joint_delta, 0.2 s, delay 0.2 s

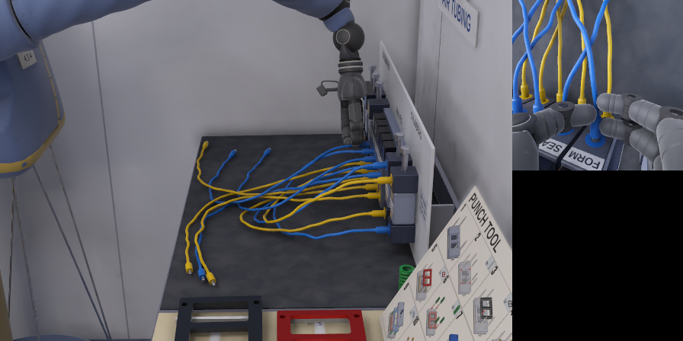R joints 110 -4 -133 66 -76 25 62, 922 -16 104, 5 -36 -93, -2 93 -36, 1, tips 0 -13 159, 15 8 161, -15 13 160. Torso joints 648. Base. Camera 774 -1792 821, -5 91 -40, 100 4 -3

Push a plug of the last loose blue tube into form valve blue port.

R496487482469506517484499t500503498i500497498m500498499 B500500500
